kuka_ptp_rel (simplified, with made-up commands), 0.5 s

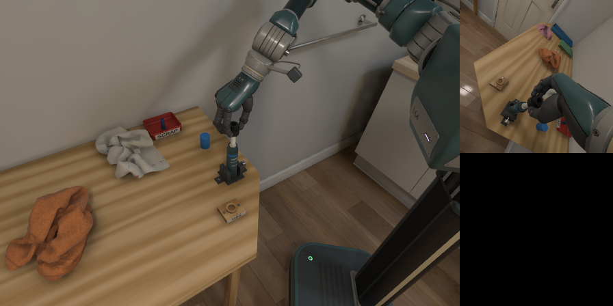R joints 110 47 -118 119 -107 40 -143, 491 -46 985, 0 0 -100, 71 70 0, 24, tips 15 28 124, 23 65 125, 5 68 125, -10 43 56, -22 41 51. Torso joints 704. Base. Camera 435 525 1469, 8 -70 -71, -99 -15 4

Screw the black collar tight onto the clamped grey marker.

PTP_REL {A1 -4.88, A2 -0.10, A3 -0.69, A4 -0.20, A5 -7.70, A6 -1.98, A7 3.47}
GRIP(8.8)
